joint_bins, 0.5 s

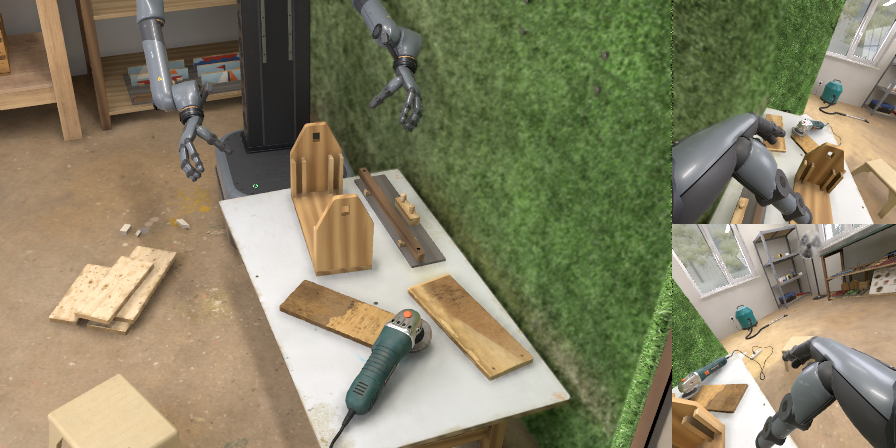R joints -23 31 -17 80 -135 -13 -125, 435 -265 540, 61 56 -56, 67 -75 -2, 96, tips 17 -13 122, 29 106 124, 6 107 125, -18 107 121. L joints -28 6 -7 115 31 -33 31, 466 201 642, 35 -68 -65, -88 -47 2, 96, tips 17 13 122, 29 -106 124, 6 -107 125, -18 -107 121. Torso joints 554. Base. Camera 2326 -424 1711, -78 20 -59, 24 97 1

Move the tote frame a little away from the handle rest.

111 124 145 159 136 148 110 255 128 128 128 128 128 128 128 128 128 128 128 128 128 128 128 129 127 127 128 255 128 128 128 128 128 128 128 128 128 128 128 128 99 128 128 128
